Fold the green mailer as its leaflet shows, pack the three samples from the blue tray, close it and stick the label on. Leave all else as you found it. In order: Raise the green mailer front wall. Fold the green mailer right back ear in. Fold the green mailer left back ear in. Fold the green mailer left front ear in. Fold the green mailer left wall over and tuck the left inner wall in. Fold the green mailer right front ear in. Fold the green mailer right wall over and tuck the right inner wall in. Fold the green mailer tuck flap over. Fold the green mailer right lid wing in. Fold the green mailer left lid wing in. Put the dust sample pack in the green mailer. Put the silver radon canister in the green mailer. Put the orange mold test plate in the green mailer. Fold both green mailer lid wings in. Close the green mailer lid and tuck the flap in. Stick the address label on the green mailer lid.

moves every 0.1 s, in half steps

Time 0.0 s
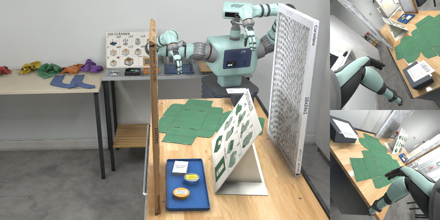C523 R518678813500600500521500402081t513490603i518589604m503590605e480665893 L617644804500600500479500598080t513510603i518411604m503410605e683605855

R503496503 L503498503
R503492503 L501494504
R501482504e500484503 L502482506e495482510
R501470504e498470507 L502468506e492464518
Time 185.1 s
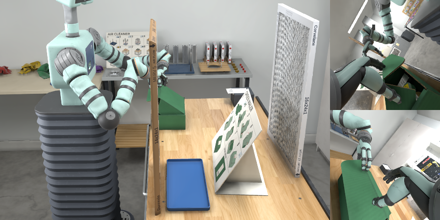C523 R491671722516595525582473551055t513506605i517573605m503574606e439677642 L494682755512586451523545586080t512507604i517415605m503414605e441674837

R499514547498530518500
R499518544498528515500
R499532535497520511500
R501540526498514507500 Lm500505501
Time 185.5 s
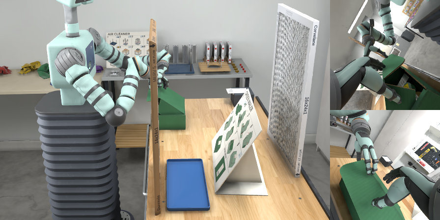C523 R491678731510597521592483535056t513505605i517573605m503574605e445679654 L494682755512586451523545586080t512507604i517415605m503414605e441674837

R501526513 Lm500506501
hold
R499500499500500500500
Rt500501500
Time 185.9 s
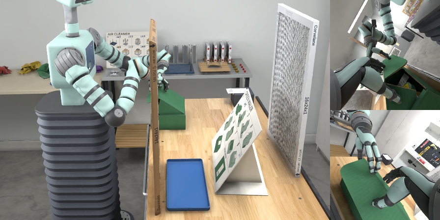C523 R491680732510597520593484533057t513504605i517573605m503574605e444681655 L494683755512587451523545586079t512507604i517415605m503416605e441674837

L500496500501498501500
L505484503505486506500m500503500
L515472505511476509500
L528472502516474512500m500498500
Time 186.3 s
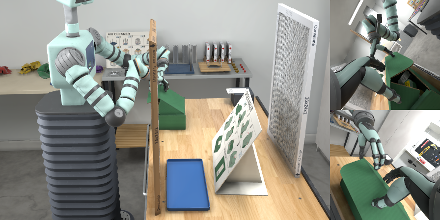C523 R491680732510597520593484534057t512504605i517573605m503574605e444681655 L497679756513590458510541591077t512507604i517415605m503419606e442671839

Rt500502500 L539480495519474515500t501499500m500497500
L549490489520478517500
L558496484522480518500m500498499
L562498480522482518500m500499500
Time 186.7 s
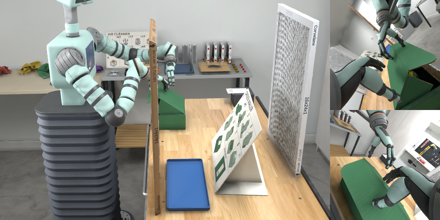C523 R491680732510597520593484534056t512505605i517573605m503574605e444681655 L509678754505597475490526596078t513506604i517415605m503416605e452661835

L563500481523482517500i501501501m500499500
L562502480524480518500
L559506479522482518500
L554520471515496514500i500501500
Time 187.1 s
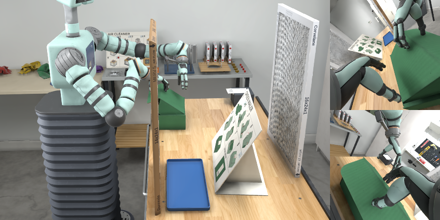C523 R491680732510597520593484534056t513505605i517573605m503574605e444681655 L522680750493599491475507597078t513506604i518415606m503415605e464651823

Rt501502499 L548536460506510510500
L540554451498522507500
R496498498501500499500 L529568445494528505500
R496500496505498490500t500501500 L508576442494524502500
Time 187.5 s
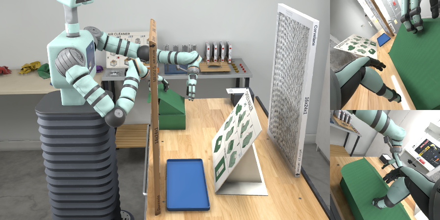C523 R491680732511597521593482533055t513506604i517573605m503574605e443681655 L531693740485598491491508599077t513506604i518416606m503415605e471649799

R496502493508496479500 L489574446496516501500
R498506494510496472500t499500501 L480560456499508499500
R500510497512496471500 L479542470
R507512499512496471500t498500501 L485520486
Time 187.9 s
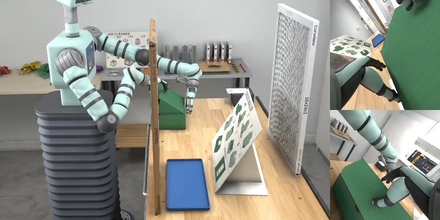C523 R492682731529591529586462534056t514505604i517573605m503574605e436684649 L527706731484598491496509600077t513506604i518416606m503415605e470650784

R516514499510496475500 L493504498
R524518500503498489500t498501500
R530518500497500505500
R531518502493504519500t497502500
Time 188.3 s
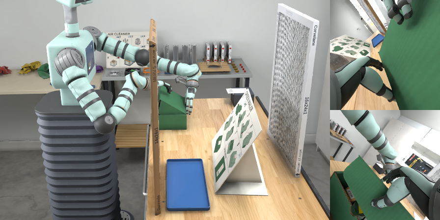C523 R497686730531590530585459534058t514503605i517573605m503574605e433684647 L527706731484598491496509600077t511506604i517416605m503415605e470650784

R527518503490506525500t497503500
R515520502492504518500 Lt502500500
R501522501497500505500t496506500
R487522501502498496500t496507500
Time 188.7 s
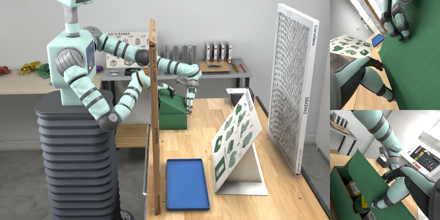C523 R499691731522594526589469534059t513502604i517574605m503574605e437683650 L528706731484598491496509600077t512506604i517415605m503415605e470650784

R479522500503498489500t497507500 Lt503501501i501500500
R483514502t499506500i500495500m500497500
Rt500507500i500492500m500494500
hold
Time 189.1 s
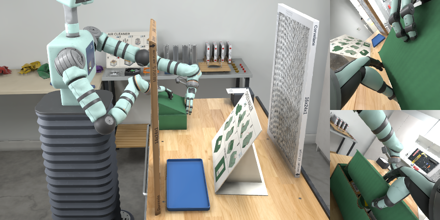C523 R497693731527592528587465534060t513503604i517575605m503576605e433686648 L527706731484598491496508600079t513507604i518416605m503415605e470650784

hold
Lt501499500
Ri500494500
L494496502t500499500
hold
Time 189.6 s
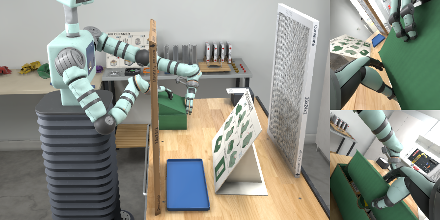C523 R497693731527592528587464534059t513503604i517575605m503575605e433686648 L527706731484598491496509600078t513506605i518416605m503415605e470651784

L494496502
hold
hold
R497500500 Li499500500
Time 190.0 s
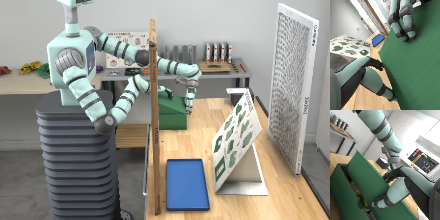C523 R497693731527592528587464534059t513503604i517574605m503575605e433686648 L527706731484598491496509600078t513506604i518415605m503415605e470651785

R494502500495502507500t500503500i500497500m500497500
R489506502488506516500t499500500i499500500m499500500
R487506503482508522500t500499500i500501500m500501500
R488506505482508524500t500499500i500501500m500501500 Li501500500
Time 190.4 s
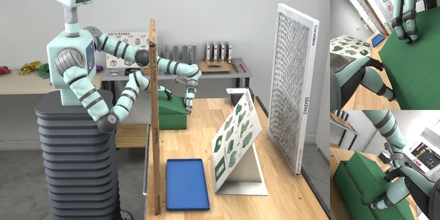C523 R495694731517597518592478532065t513500604i517577605m503579605e435686652 L527706731484598491496509600078t513506604i517415605m503415605e470651785

R490506504482510524500m500498500
R491506505482510524500t500499500i500501500m500499500
R493506507482510524500t500497500i500503500m500500501 Lt499500500
R495506507480510526500
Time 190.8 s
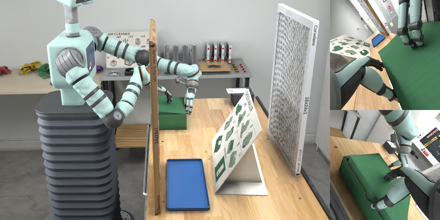C523 R493696731500600504596499527069t513499604i517579605m503582605e440685662 L527706731484598491496509600078t513506604i518415605m503415605e470651785

R497506505483506520500i500501500
R496510504
R496508501497502503500m500497500
R496504498
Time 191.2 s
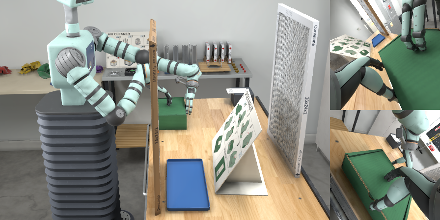C523 R493698732493600498597507524071t513498604i517579605m503582605e442685668 L527706731484598491496509600078t513506604i518415605m503415605e470651785

Rm500496500 L494496500
hold
Rm500496500
R497482497500492500500 L503482503499496499500
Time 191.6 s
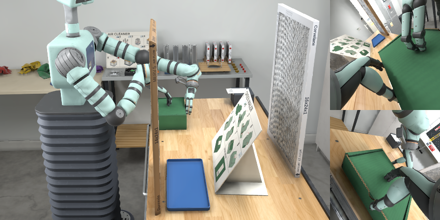C523 R493698732493600498597508525070t513498604i517579605m503580605e442685668 L527706731485598491496509600078t513506604i518415605m503415605e470651785

R495452494501476499500 L515454505499488499500
R490440485503468497500t500501500i500501500 L519436510499478499500
R479450470503466497500i501500500m500501500 L510432515497470497500
R470462457503464497500 L505440520497466497500t500494500i500506500m500505500
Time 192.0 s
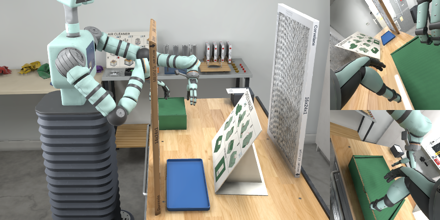C523 R490687727495600498588505547068t513498604i517580605m503579605e444682662 L531693733489599487478510597077t513505604i518416605m503416605e470651796

R465472448503464497500 L504450526497464497500t500489500i500511500m500511500
R461476441501464499500t499500500 L507460526497462497500t500489500i500511500m500512500
R460478440501464499500 L509472522497464497500t500489500i500511500m500512500
R461478438503466497500 L507482520497464497500t500488500i500512500m500512500
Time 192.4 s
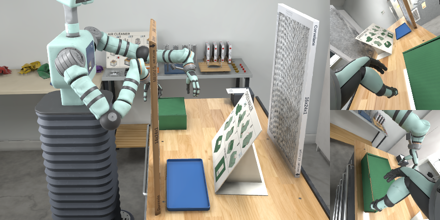C523 R482682714498600499572502570068t513499604i518579605m503579605e439681647 L534686739495598483452512587049t513492605i518430606m503430605e469652809

R461478438503466497500 L507484520497464497500t500489500i500511500m500511500
R465480446501468499500 L509484522497464497500t501491499i500505499m500503499e494492535
R471484459500476500500 L510484523497464497500t500501500i500502500m500502500
R483490475500486500500 L510482526497464497500t500498500i500502500m500502500
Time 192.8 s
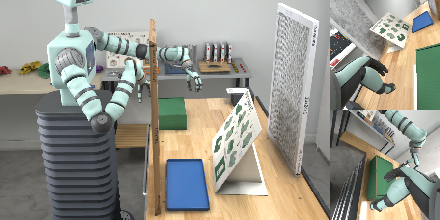C523 R475678703500600500556500583068t513499604i518579605m503579605e432678635 L536683743502598481430515570034t513484604i518438605m503437605e467651818

R494494490 L511484528497464497500t501487497i499510498m500506499
L511486528497464497500t500498500i500501500m500502500
L510486526497464497500
L511486525497462497500
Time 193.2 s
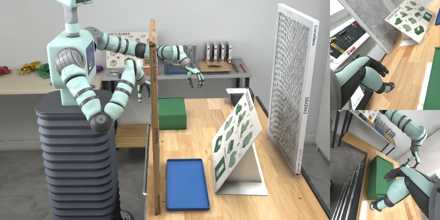C523 R475678703500600500555500584068t513499604i518579605m503579605e432678634 L539680749510598481414518547028t513481604i518440605m503440605e465650822

L511486525499462496500
L510488526499464496500
L510488526497464497500
L513490526497464497500
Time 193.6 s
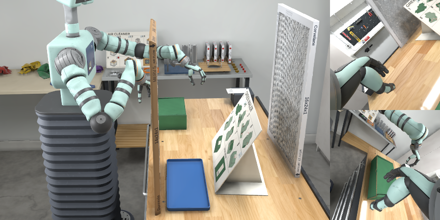C523 R475678703499600500555500584068t513499604i518579605m503579605e432677634 L543678755517597483404521521030t513482605i518439605m503440605e465651823

L511492525499464496500
L517496541501468489500
L529502568504478478500
L535510587507484469500
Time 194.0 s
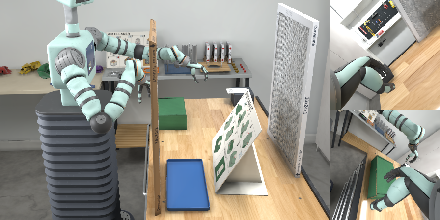C523 R475678702499600500555500584068t513499604i518579605m503579605e432677634 L549678767532594489405532501030t513482605i518439605m503440605e463654825

R497498503 L537516593508486466500
L538520594509486465500
L539524591510486467500
L535524584510488469500e478522514
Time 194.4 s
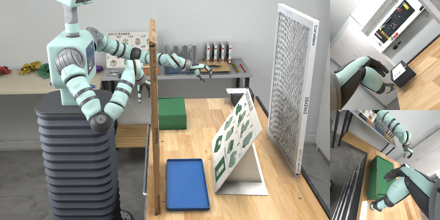C523 R475678703499600500555500584068t513499604i518579605m503579605e431678634 L558683787555584500416555495030t513482605i518439605m503440605e456660832

L530520573507490472500e484520506
L520512549504492480500
L507502520502496490500
hold
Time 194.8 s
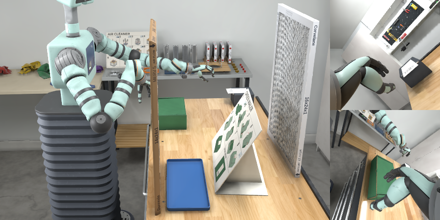C523 R475678703499600500555500584068t513499604i518579605m503579605e431678634 L563685796564577504424564493030t513482605i518439605m503440605e453663833

L497496500
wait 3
R499498501 L499498499
hold
R499496501 L499496499
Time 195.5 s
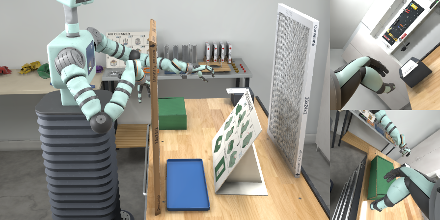C523 R475678703499600500555500584068t513499604i518579605m503579605e432678634 L563685796564577505424564493030t513482605i518439605m503440605e453663832

hold
hold
B501501499
B506506490
